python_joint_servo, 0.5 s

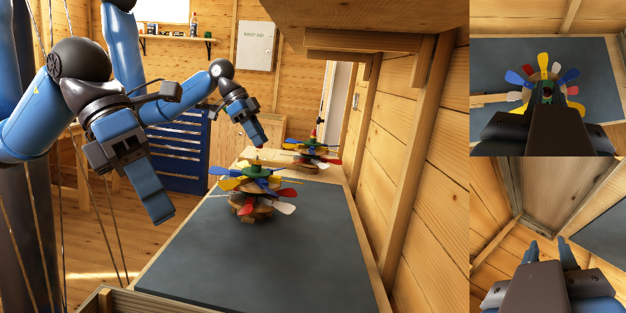R joints 20 -2 129 0 -84 127, 505 -371 254, 64 -23 -73, -34 77 -54, 40. L joints -5 4 122 5 -88 -7, 554 152 241, 60 -15 -79, -24 -97 0, 21. Torso joints 836. Base. Camera 660 -696 432, -20 94 -27, 97 22 8
right.servo_j([0.350, -0.033, 2.250, 0.001, -1.468, 2.215])
right.gripper.move(0.040)
left.servo_j([-0.090, 0.071, 2.125, 0.093, -1.537, -0.130])
left.gripper.move(0.021)
torso.move(0.836)
base.move(0.000, 0.000, 0.000)

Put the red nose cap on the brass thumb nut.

left.servo_j([-0.097, 0.054, 2.119, 0.101, -1.518, -0.140])
left.gripper.move(0.000)
